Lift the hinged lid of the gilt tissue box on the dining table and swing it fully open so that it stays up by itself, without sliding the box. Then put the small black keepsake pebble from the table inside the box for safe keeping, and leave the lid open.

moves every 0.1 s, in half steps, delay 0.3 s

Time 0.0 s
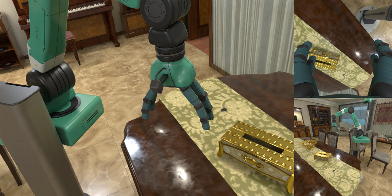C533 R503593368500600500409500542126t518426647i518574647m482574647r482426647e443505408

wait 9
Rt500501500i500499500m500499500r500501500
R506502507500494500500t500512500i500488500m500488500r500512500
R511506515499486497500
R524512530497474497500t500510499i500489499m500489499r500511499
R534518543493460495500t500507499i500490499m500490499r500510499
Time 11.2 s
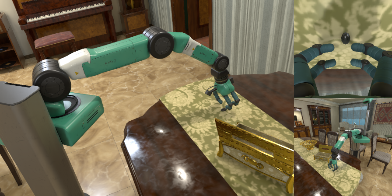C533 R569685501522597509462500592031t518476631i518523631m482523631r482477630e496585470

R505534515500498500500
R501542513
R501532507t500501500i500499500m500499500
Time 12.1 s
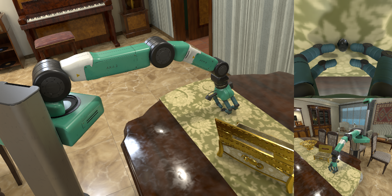C533 R570693503522597509461500592027t518479630i518521630m482521630r482479630e495595471

Rm500501500r500499500
Rt500504501i500496501m500495500r500505500
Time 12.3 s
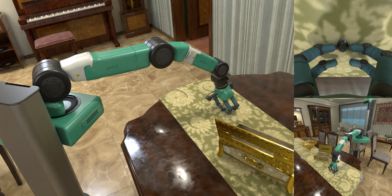C533 R570693503522597509461500592025t518479630i518520630m482521631r482479631e495596471

R500502500
R500500500t500504501m500495500r500505500
Rt500503500i500495500m500495500r500505500
Rt500503500i500495500m500495500r500505500
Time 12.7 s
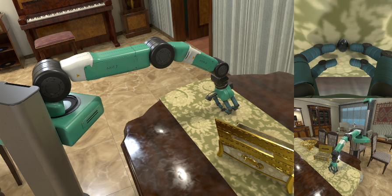C533 R570693503522597509461500592025t518480630i518520630m482521631r482480631e495596471

Rt500498500i500499500m500495500r500505500
Rm500495500r500505500
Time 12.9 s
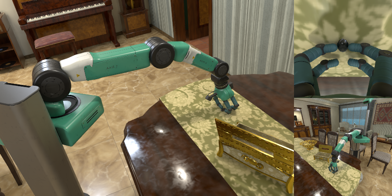C533 R570693503522597509461500592019t518483631i518518631m482517631r482483631e495595471

Rm500495500r500505500
Rm500495500r500505500
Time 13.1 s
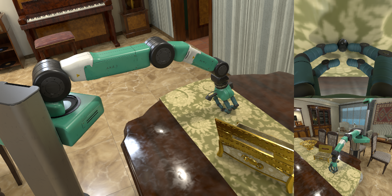C533 R570693503522597509461500592017t518483631i518516631m482514631r482486631e495595471

Rm500494500r500505500
Rm500494500r500505500
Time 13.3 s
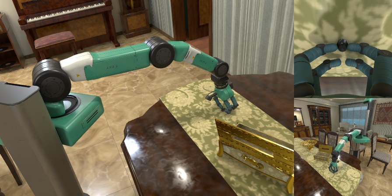C533 R570693503522597509461500592018t518482631i518516631m482511631r482489631e495595471

R500502500m500494500r500506500
Rm500494499r500506499
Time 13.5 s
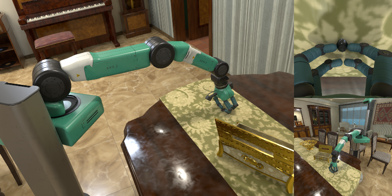C533 R570693503522597509461500592019t518481631i518516631m482508631r482492631e495595471

Rt500505499i500497499m500495497r500505497
Rt500507498i500493497m500492494r500508494
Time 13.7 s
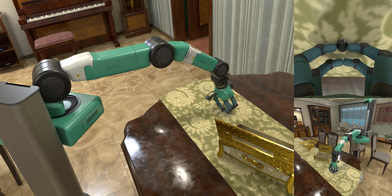C533 R570693503522597509461500592019t518481631i518516631m482506632r482493632e495595471

R500498500
R500492500t500505498
R500480500m500492495
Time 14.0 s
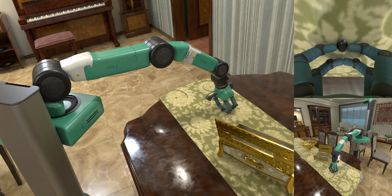C533 R570693503522597509461500592018t518482631i518516631m482506633r482494633e495595471

R500472500
R502464501t500505498i500493498m500491495r500509495
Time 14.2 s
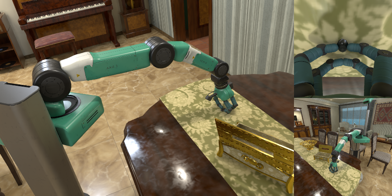C533 R570693503522597509461500592015t518484631i518516630m482505632r482494632e495595471

R500464500t500506497i500492497m500490494r500510494
R500474500
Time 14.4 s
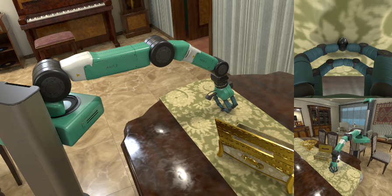C533 R570692503522597509461500592014t518485631i518515630m482505632r482494632e495593471

R500488500t500507496i500491495m500488493r500511493
Ri500490495m500487492r500512493
